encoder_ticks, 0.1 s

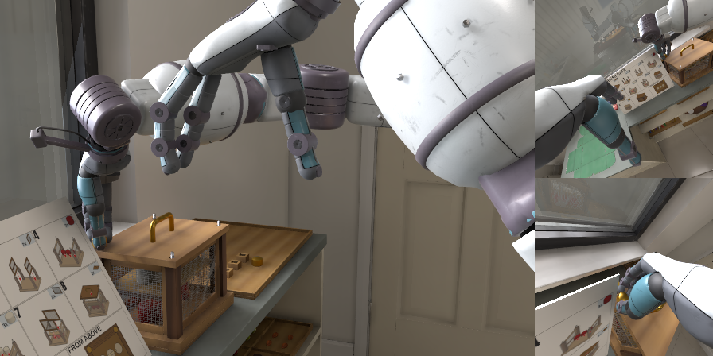R joints 123 -13 -92 51 65 -108 116, 838 226 190, -2 3 -100, 53 -85 -4, 18, tips 21 39 154, 34 78 155, 8 77 155. L joints 12 79 65 121 90 -103 19, 460 547 410, 0 1 -100, -100 2 0, 119, tips 21 14 152, 30 -130 154, 6 -130 154. Torso joints 428. Base. Camera 230 1171 543, 30 -93 -23, -95 -31 0
3450,1905,999,2625,2790,822,3373,18,21,39,154,34,78,155,8,77,155,2179,2943,2787,3419,3073,879,2269,119,21,14,152,30,-130,154,6,-130,154,428,0,0,2048

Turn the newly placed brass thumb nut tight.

3452,1912,998,2637,2788,827,3359,18,21,39,152,33,79,155,8,78,154,2180,2944,2787,3420,3074,880,2271,119,21,14,152,30,-130,154,6,-130,154,428,0,0,2048
